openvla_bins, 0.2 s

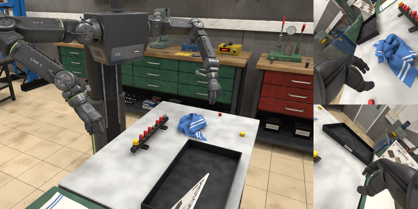R -213 103 836, -1 92 40, 85 22 -48, 31, tips 13 18 105, 20 61 105, 5 61 106, -8 34 55, -18 33 50. L 293 -22 1306, -1 92 40, -8 -40 91, 30, tips 13 -18 105, 20 -60 105, 5 -61 106, -8 -34 55, -18 -33 50. Base. Camera 603, 1 -92 -40

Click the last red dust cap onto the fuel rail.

128 128 128 128 128 128 97 128 128 128 128 128 128 128 128 128 128 128 128 128 128 128 158 130 146 128 131 129 96 128 128 128 128 128 128 128 128 128 128 128 128 128 128 128 128 128 128
